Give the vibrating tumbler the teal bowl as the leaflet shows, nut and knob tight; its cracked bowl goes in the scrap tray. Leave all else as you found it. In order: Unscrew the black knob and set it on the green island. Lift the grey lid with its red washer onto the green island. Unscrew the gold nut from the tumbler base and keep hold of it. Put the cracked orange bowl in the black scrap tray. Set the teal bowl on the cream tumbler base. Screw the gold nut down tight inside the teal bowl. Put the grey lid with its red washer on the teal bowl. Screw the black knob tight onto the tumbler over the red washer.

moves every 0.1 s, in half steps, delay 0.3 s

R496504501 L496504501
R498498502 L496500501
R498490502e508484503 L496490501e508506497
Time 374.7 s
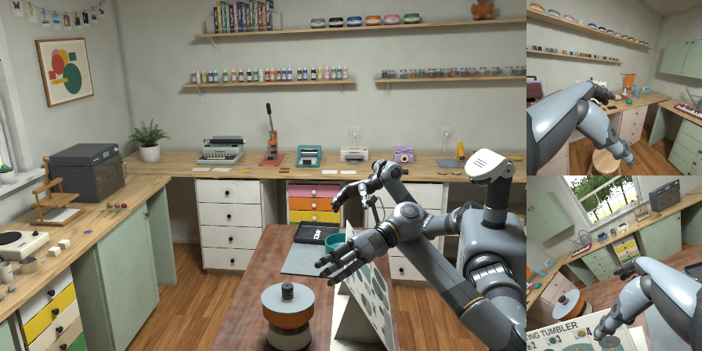C518 R571661624460549422414510550096t517487622i529606624m506607625r482607621e658707672 L532635478422561510537533587096t517513622i529394623m506393625r482393621e619667436

R496478501e508472503 L498476502e508492497
R496466501e508460503 L498466502e508480497
R498456502e505454505 L498458502e506474497
R498450502e503448506 L496450501e502470498
R498456502e505452505 L496454503e504474499
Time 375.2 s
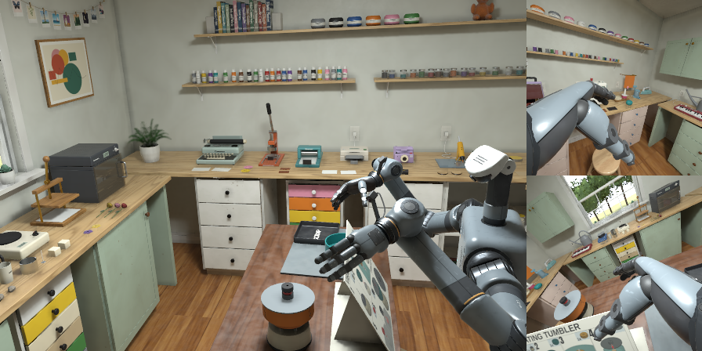C518 R571657624460549422414510550096t517487622i529606624m506607625r482607621e658705672 L532631478422561510537533587096t517513622i529394623m506393625r482393621e619664436

R496460501e508456503 L496460503e506476497
R496458501e506454503 L496460503e508476497
R496460501e508456503 L496460501e508476497
R498462500e510456503 L496460501e508476497
R498462500e510456503 L496462503e508478497
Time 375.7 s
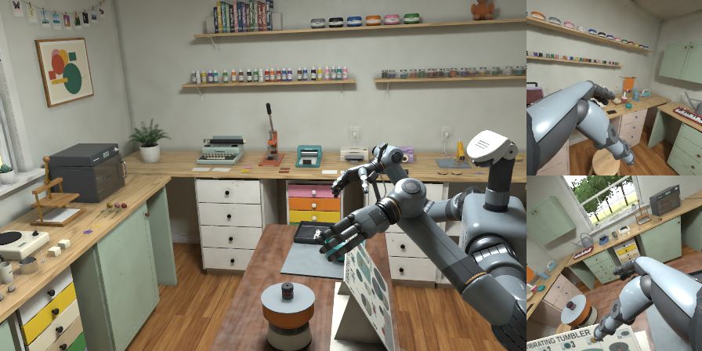C518 R571644624460549422414510550096t517487622i529606624m506607625r482607621e657692672 L532619478422562510537533587096t517513622i529394623m506393625r482393621e618653436

R498460502e508456503 L496462503e508478497
R496460503e508456503 L496460501e508478497
R496460501e508456503 L496460501e508478497
R496460501e508456503 L496460503e508478497
R496462501e510458503 L496462503e509478495
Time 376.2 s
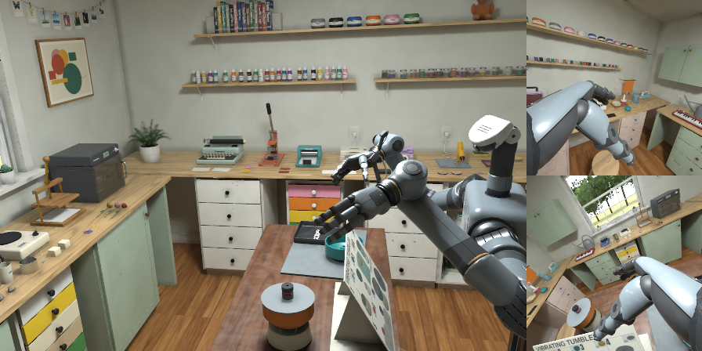C518 R571633624460549422414510550096t517487622i529606624m506607625r482607621e657681672 L532607478422561510537533587096t517513622i529394623m506393625r482393621e618641436

R496462501e510458503 L496462501e509480495
R498464502e510458503 L496462501e511480495
R498470502e512464502 L496470501e511486495
R496482501e516474500 L496484503e513496494
Re514486500 L496494503
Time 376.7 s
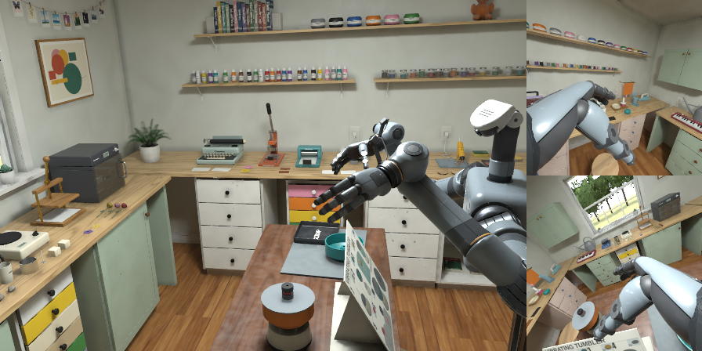C518 R571622624460549422414510550096t517487622i529606624m506607625r482607621e657670672 L532596478422561510537533587096t517513622i529394623m506393625r482393621e618630436

hold
hold
hold
hold
R498500502
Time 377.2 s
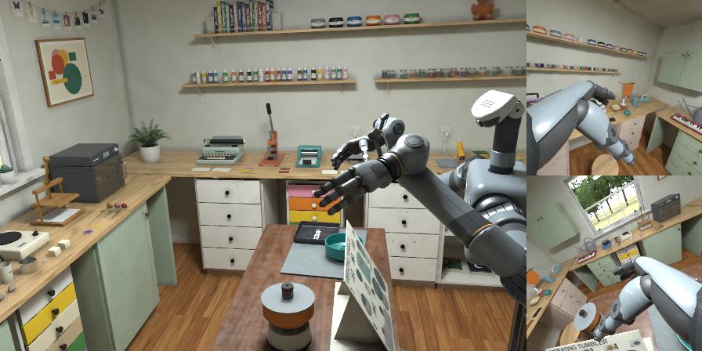C518 R571619624460549422414510550096t517487622i529606624m506607625r482607621e658665672 L532593478422561510537533587096t517513622i529394623m506393625r482393621e619624436

B500500496
B500500492
B500500491
hold
B500500498
B500500497
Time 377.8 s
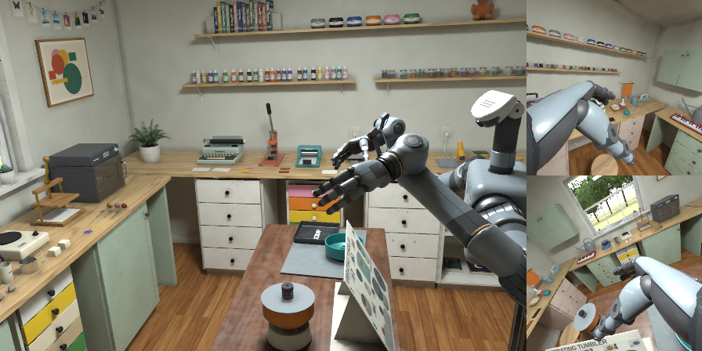C518 R572618625459549423415510551096t517487622i529606624m506607625r482607621e659665672 L532593479422561510537533587096t517513622i529394623m506393625r482393621e618624436

B500500495
B500500493
B500500492
B500500491
B500500490
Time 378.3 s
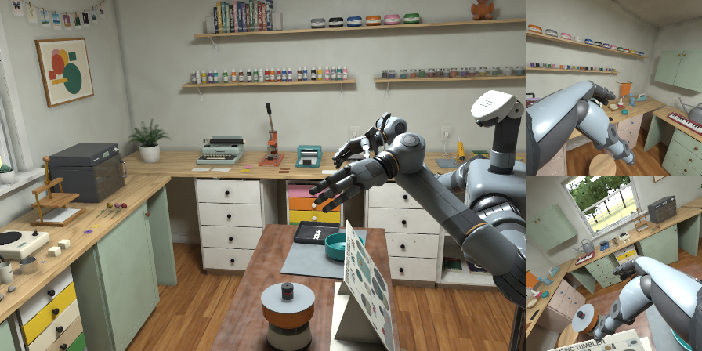C518 R573618627458549423415510552096t517487622i529606624m506607625r482607621e661665672 L531593482422561512539533586096t517513622i529394623m506393625r482393621e616624437

B500500488
B500500487
B500500486
B500500485
B500500484
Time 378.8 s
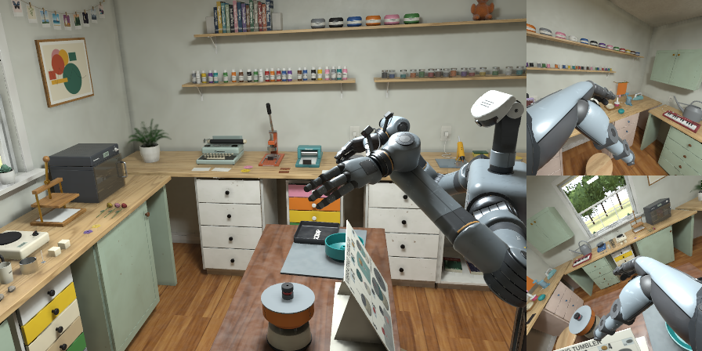C518 R576618630455549425417510555096t517487622i529606624m506607625r482607621e665665672 L528593487422561514542533585096t517513622i529394623m506393625r482393621e612624439

B500500483
B500500483
B500500482
B500500482
B500500482
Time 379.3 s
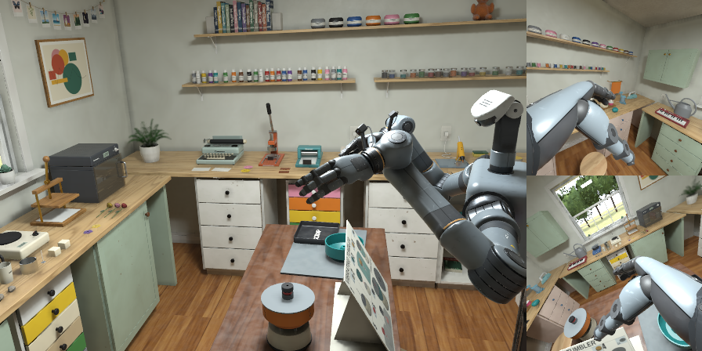C518 R581618636451549428421510560096t517487622i529606624m506607625r482607621e672665673 L525593495423561519547533582096t517513622i529394623m506393625r482393621e606624443

B500500483
B500500483
B500500482
B500500482
B500500483
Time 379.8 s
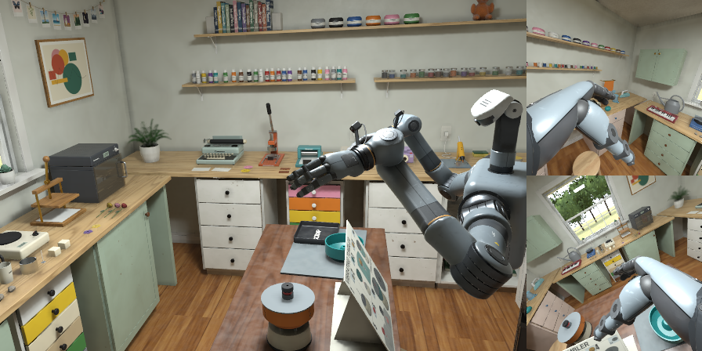C518 R586618642446549431425510565096t517487622i529606624m506607625r482607621e680665673 L521593506425561524552533579096t517513622i529394623m506393625r482393621e598624448

B500500484
B500500485
B500500486
B500500487
B500500488
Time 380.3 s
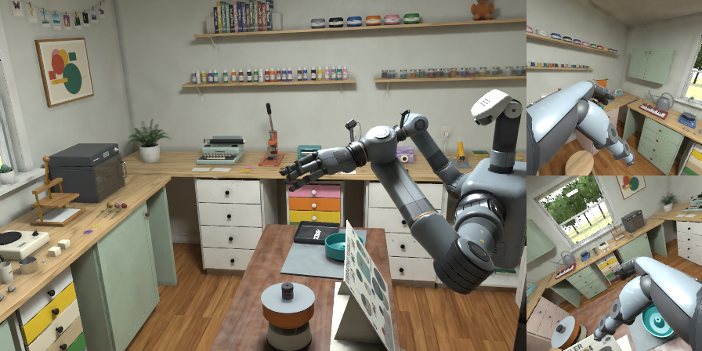C518 R592618647442549435429510570096t517487622i529606624m506607625r482607621e688665672 L519593515426561529557533575096t517513622i529394623m506393625r482393621e592624453

B500500489
B500500490
B500500491
B500500493
B500500495
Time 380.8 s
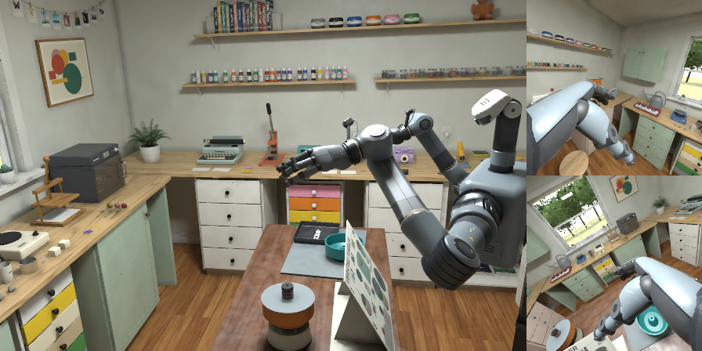C518 R597618651439549437433510573096t517487622i529606624m506607625r482607621e694665671 L517593523428561532560533573096t517513622i529394623m506393625r482393621e587624457

B500500496
hold
hold
hold
R496504501 L498504502
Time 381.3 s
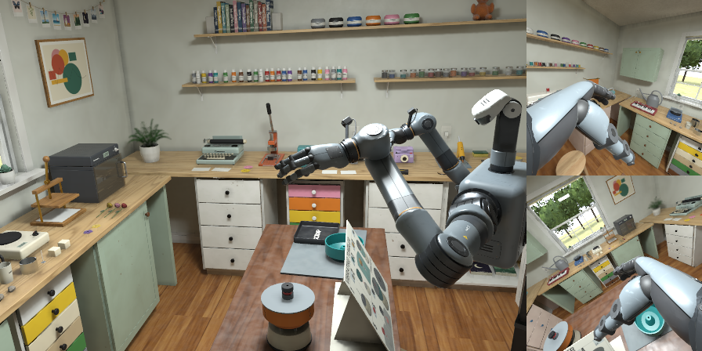C518 R599618653438549439434510575096t517487622i529606624m506607625r482607621e697665671 L517593527429561534562533571096t517513622i529394623m506393625r482393621e585624459

hold
L496502503
hold
hold
R497502504
hold
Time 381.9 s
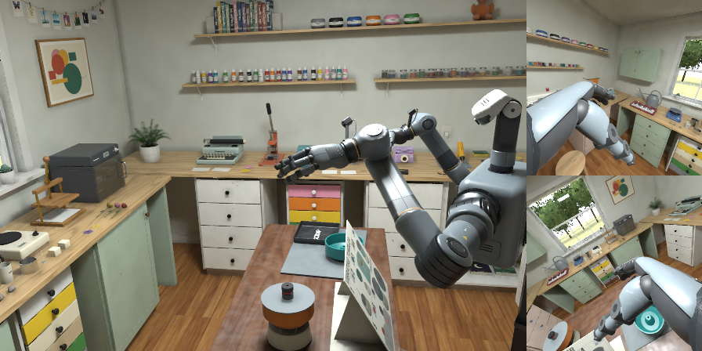C518 R599619653437549439434510575096t517487622i529606624m506607625r482607621e697665670 L517593527429561534562533571096t517513622i529394623m506393625r482393621e585625459

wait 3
R496504501 L497504504
hold
hold
R497502504 L496502503
hold
hold
B496500494
B487500480
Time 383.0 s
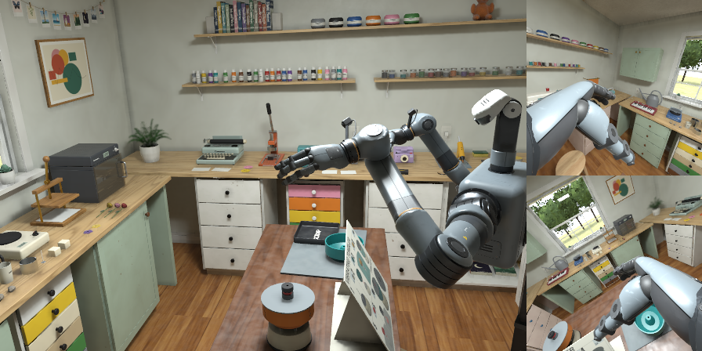C518 R599619653438549439434510575096t517487622i529606624m506607625r482607621e697665670 L516593527429561534562533571096t517513622i529394623m506393625r482393621e585625459

R502500502 B475501461
L506498501 B465502445
R512496498 B461502439
B460502441
L496502503 B465502449
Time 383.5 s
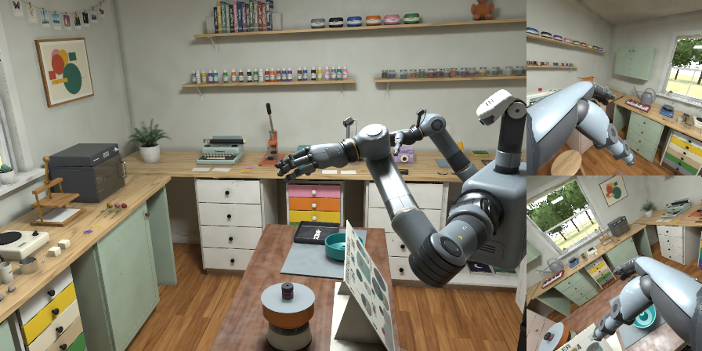C518 R611619654433549444440510580096t517487622i529606623m506607625r482607621e708665665 L519594535432562539568533566096t517513622i529394623m506393625r482393621e584625460

B474501462
B487501483
L489506509 B498500496
R488506511 L489506509 B502500492
B501500478
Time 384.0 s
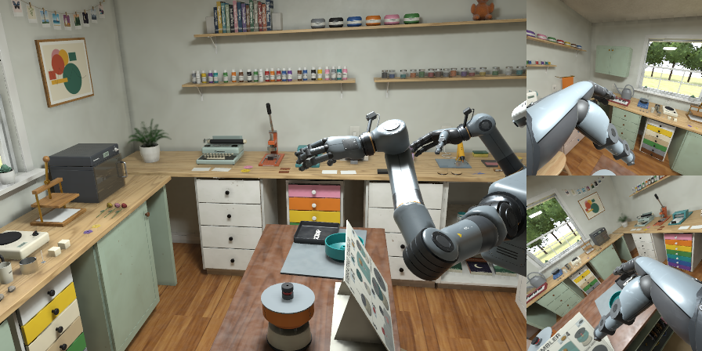C518 R647618650423549458457509590096t517487622i529606623m506607625r482607621e744665643 L534593551440561552579533552096t517513622i529394623m506393625r482393621e581624468

L499502506 B500500463
B500500451
R506500503 L505498505 B500500443
R501502506 B499500437
L496504512 B499500430
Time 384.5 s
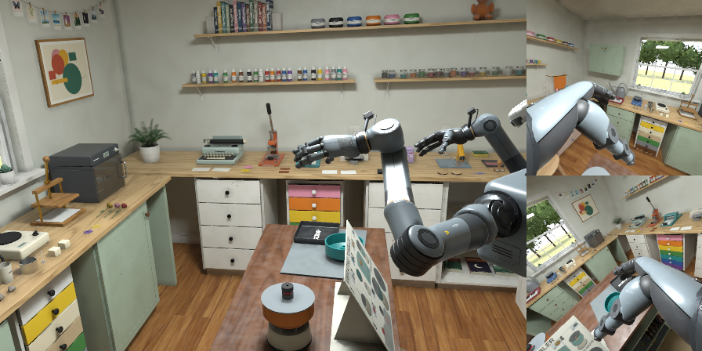C518 R654619654421549463463510592096t517487622i529606623m506607625r482607621e750665639 L534593562444561556582533546096t517513622i529394623m506393625r482393621e578625473

R497502504 B500500425
B500501423
B500501421
R501502504 B500501419
B500501419
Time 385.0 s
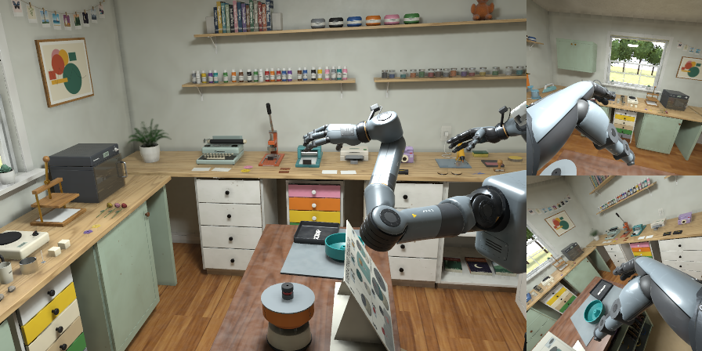C518 R685619659414549484487510599096t517487622i529606623m506607625r482607621e774665622 L546593601460561568591533524096t517513622i529394623m506393625r482393621e566624503

R499502504 B500501423
L496504497 B502501423
B501501429
B500501439
B500501451
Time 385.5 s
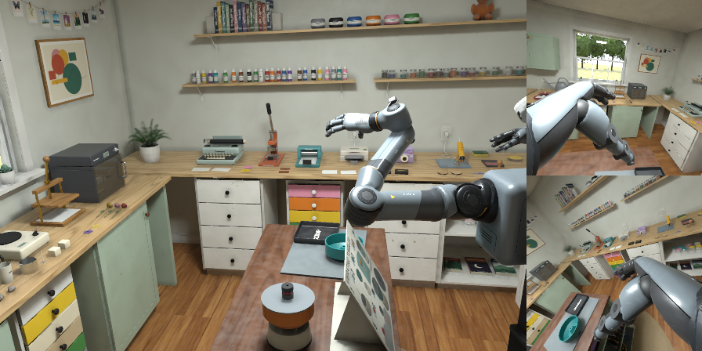C518 R722619658413548509516510598096t517487622i529606623m506607625r482607621e796665594 L572593641480562576594533497096t517513622i529394623m506393625r482393621e563625538

R485494494 L483500492 B500501461
B500501469
L451522518 B500501481
L466514510 B500501493
R494500503
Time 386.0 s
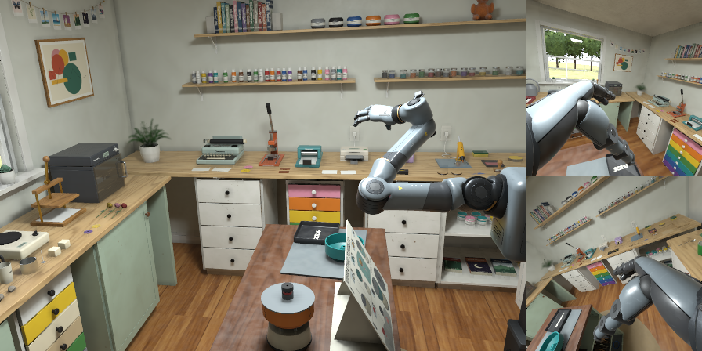C518 R750619645416547527535510593096t517487622i529606623m506607625r482607621e807663572 L600591659495561579591535479096t517513622i529394623m506393625r482393621e567630563

L517492492
hold
hold
hold
L485508506
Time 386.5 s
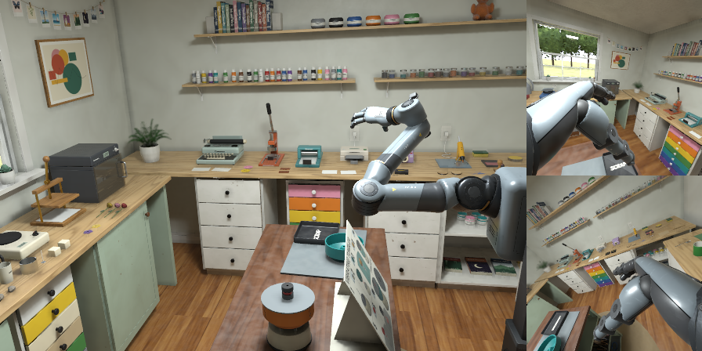C518 R749619645417548528537509592096t517487622i529606623m506607625r482607621e808663569 L599593662498561579591533477096t517513622i529394623m506393625r482393621e568632566

hold
hold
hold
R496500501 L494504499500500500500 B500500500
B503500500
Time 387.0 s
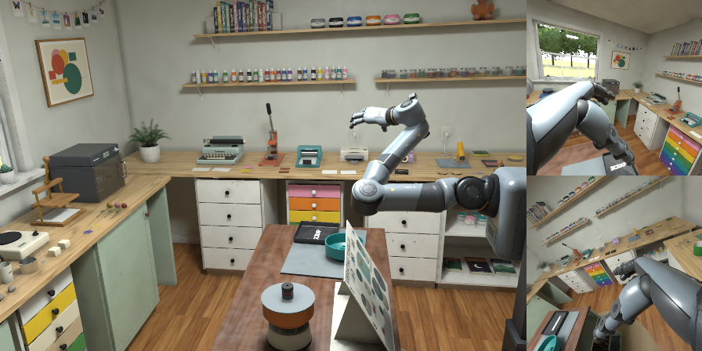C518 R748619646417549528537509592096t517487622i529606623m506607625r482607621e808663569 L597593663498561579592533477096t517513622i529394623m506393625r482393621e568632566

B508500500
B514500499
R499504508500500500500 B521500497
B527500495
L499506510 B533499492
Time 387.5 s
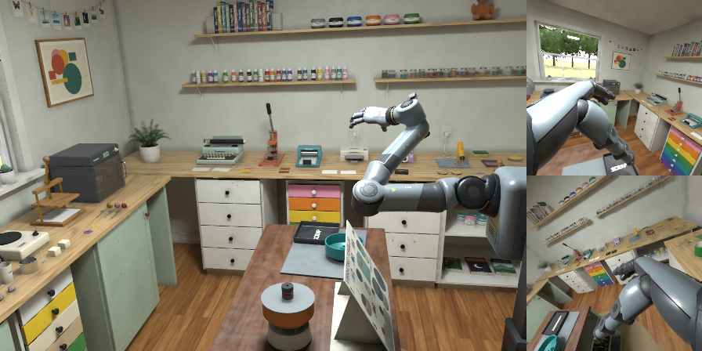C518 R747618647417549528536509593096t517487622i529606623m506607625r482607621e808663571 L596593663497561579592533478096t517513622i529394623m506393625r482393621e568632567

B539499491
R493502505 B544499493
B549499495
B554499495
B559499496
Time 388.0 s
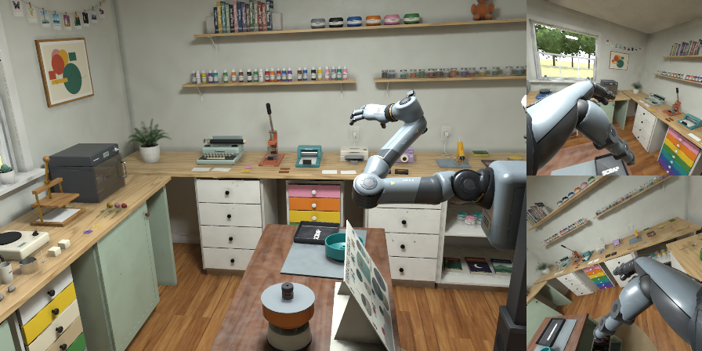C518 R751619665417548528536509593096t517487622i529606623m506607625r482607621e811663586 L600593680497561579592533478096t517513622i529394623m506393625r482393621e571632582

B562499501
B564499502
B569499499
B570499499
B572499500
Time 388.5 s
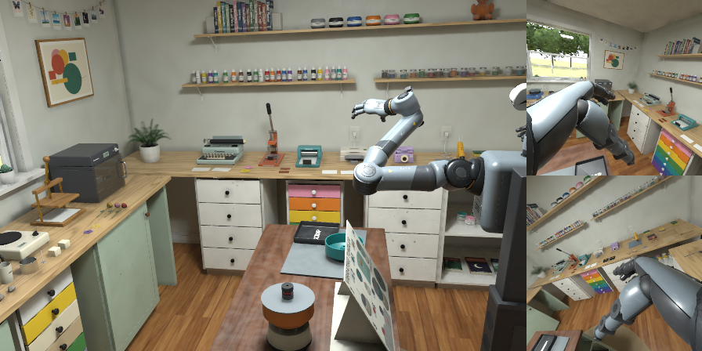C518 R758619694417548528537509593096t517487622i529606623m506607625r482607621e818663613 L608593710497561579591533477096t517513622i529394623m506393625r482393621e577632611

B573499500
B575499501
B574499502
B573499502
B573500502
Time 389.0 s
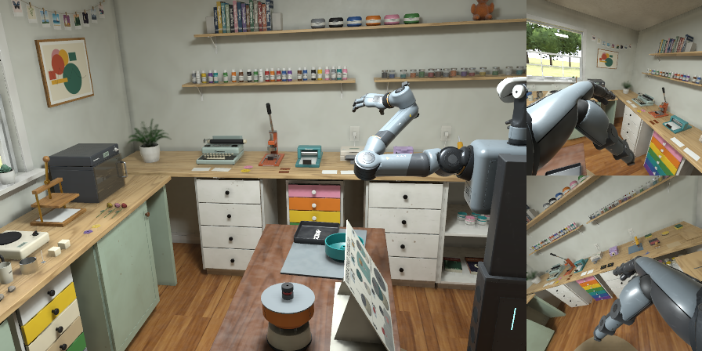C518 R767619732417548529537509592096t517487622i529606623m506607625r482607621e826663651 L616593749498561579591533477096t517513622i529394623m506393625r482393621e585632649

B571500502
B569500501
B567499497
B564499499
B560500502
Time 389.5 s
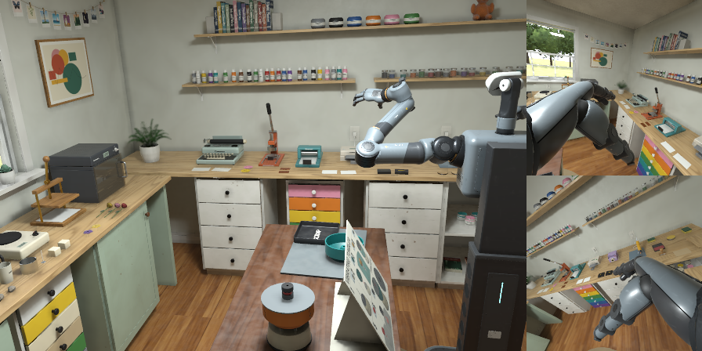C518 R775619771417548528537509593096t517487622i529606623m506607625r482607621e834663690 L624593787497562579592533478096t517513622i529394623m506393625r482393621e594632686

B555500504
B551500502
B547500500
B542500501
B535500501
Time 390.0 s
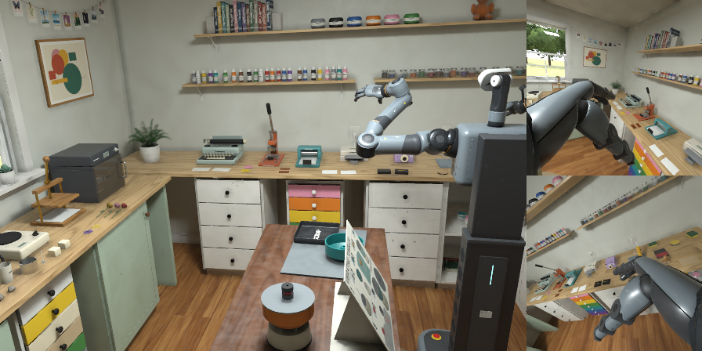C518 R782619803417548528537509592096t517487622i529606623m506607625r482607621e841663722 L632593819497562579591533477096t517513622i529394623m506393625r482393621e601632720

B530500500
B525500500
B518500500
B512500500
hold
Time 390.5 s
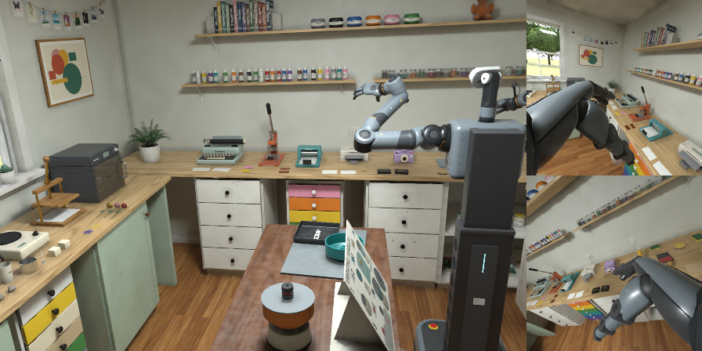C518 R785619825417549528537510592096t517487622i529606623m506607625r482607621e846663742 L634595841498562578592533477096t517513622i529394623m506393625r482393621e605632741

B502500501
B505500506
B511500515
B515500524
B520500531
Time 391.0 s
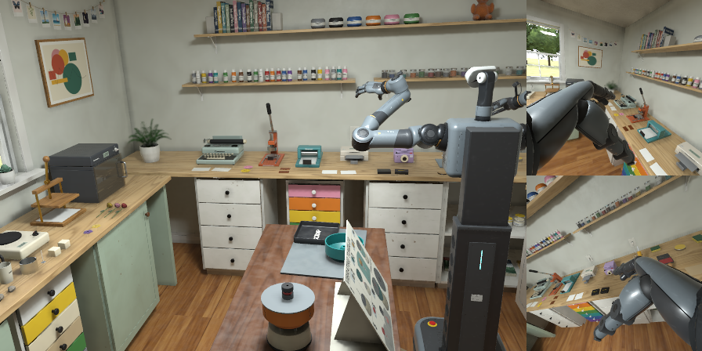C518 R788619825417548528537509593096t517487622i529606623m506607625r482607621e847665744 L638592841497561579591534478096t517513622i529394623m506393625r482393621e607631747

B525501537
R473504521 L471518520 B530501543
L481510510 B534501549
L494502499 B537502553
B541502560
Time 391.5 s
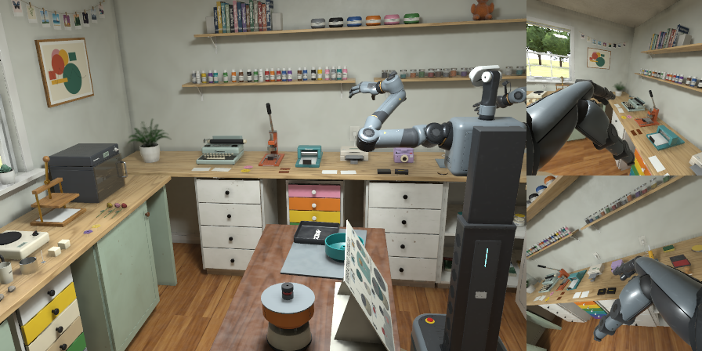C518 R777619841414548519527509596096t517487622i529606623m506607625r482607621e845663767 L626593842489561578593534487096t517513622i529394623m506393625r482393621e606632744

B544503564
B547503567
R519496480 L521488479502500502500 B549504572
B553504575
B554504577
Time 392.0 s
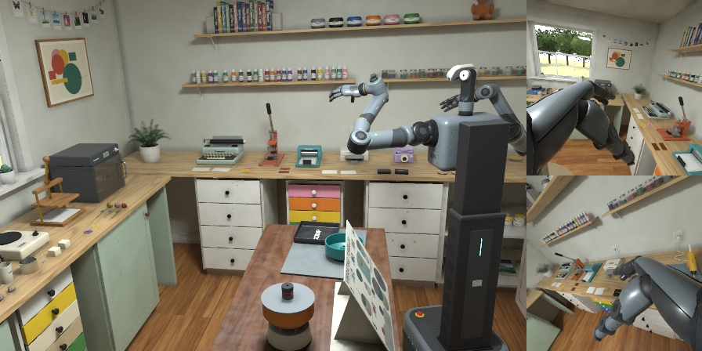C518 R747620873413549500506510599096t517487622i529606623m506607625r482607621e835665808 L599595840473562574594532507096t517513622i529394623m506393625r482393621e604632739

B557505580
B558505583
L476512499 B560505583
R474502497 B560505582
B560505584
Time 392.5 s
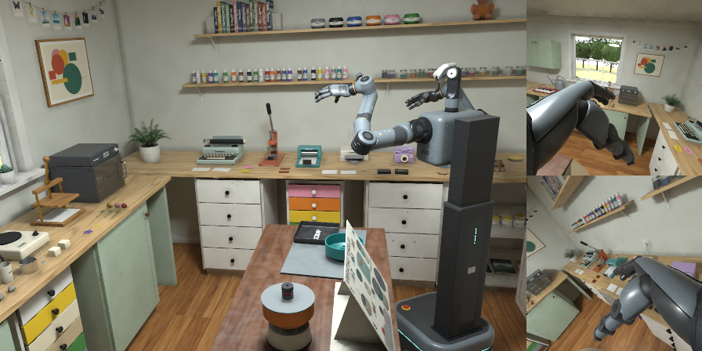C518 R708619899416548475476509597096t517487622i529606623m506607625r482607621e806665862 L576592824451561563587534535096t517513622i529394623m506393625r482393621e605631731

B559505585
B559505583
B558505582
B557505580
B554506582
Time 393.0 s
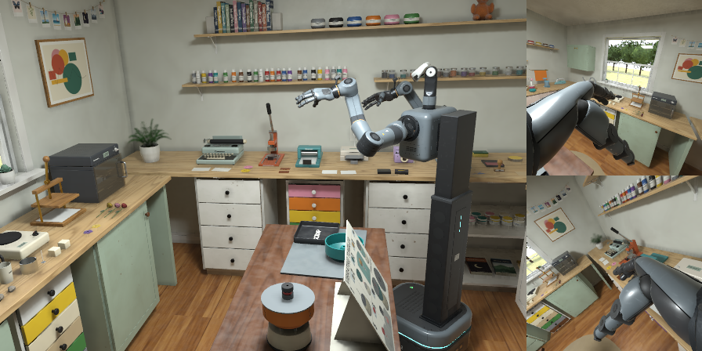C518 R650619913428548450447509584096t517487622i529606623m506607625r482607621e755663912 L548594801435561544572533561096t517513622i529394623m506393625r482393621e608632722

B553505577
B550505569
R469510502 B548504562
B545503559
R504492472 B542503554
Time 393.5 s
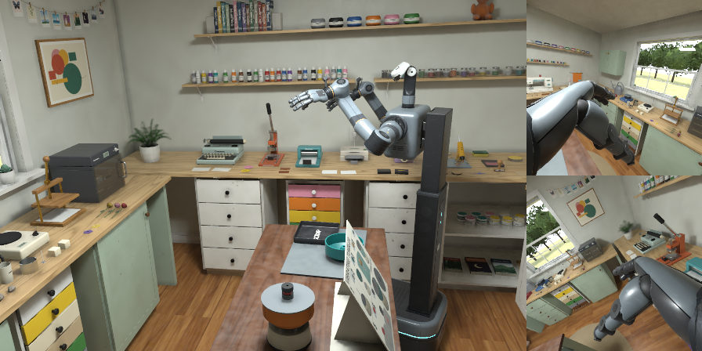C518 R600618911446548431424509565096t517487622i529606623m506607625r482607621e696665940 L537591773424560523551534579096t517513622i529394623m506393625r482393621e611628716

L515502462 B536503550
B531502544
B527502536
L493502509 B524502529
B521501523
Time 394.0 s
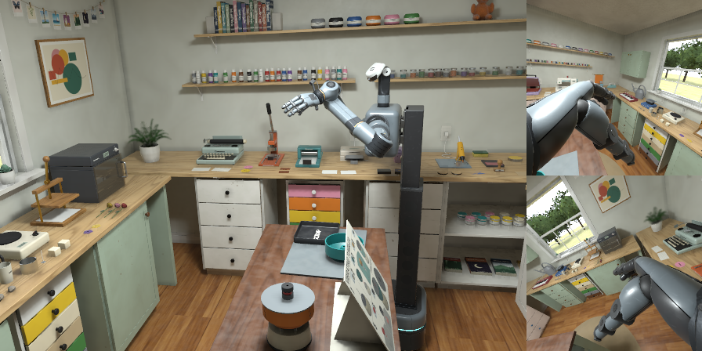C518 R559619898463548420412509546096t517487622i529606623m506607625r482607621e645663950 L527593750421561505532534589096t517513622i529394623m506393625r482393621e619632711

L490500517 B516501516
R497504510 L492500511 B510501510
B505501506
B503501503
B506501502
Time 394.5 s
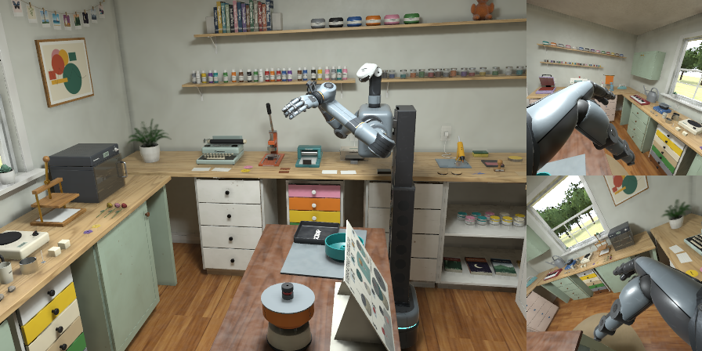C518 R540619890472548417407510537096t517487622i529606623m506607625r482607621e620663950 L524593740421562497523534591096t517513622i529394623m506393625r482393621e620631709

B513501502
B521501500
R479510507 B529501495
B536500491
B543500489
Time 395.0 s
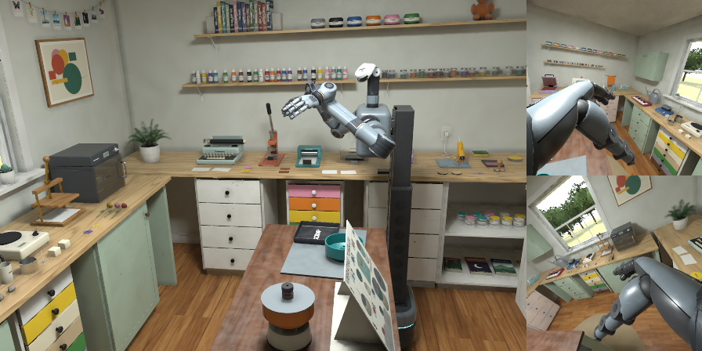C518 R538618886473549417407508535096t517487622i529606623m506607625r482607621e613663950 L525593735421561496520533592096t517513622i529394623m506393625r482393621e619632710

B549499489
B555499489
B562498485
B564497489
B567498494
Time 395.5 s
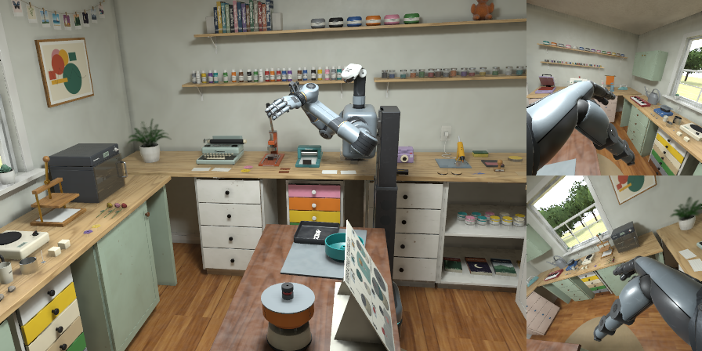C518 R513619892474548416406510534096t517487622i529606623m506607625r482607621e593665953 L502593741421561495520534592096t517513622i529394623m506393625r482393621e599626713

B569498498
B571498500
B573498499
B572498501
B573498502
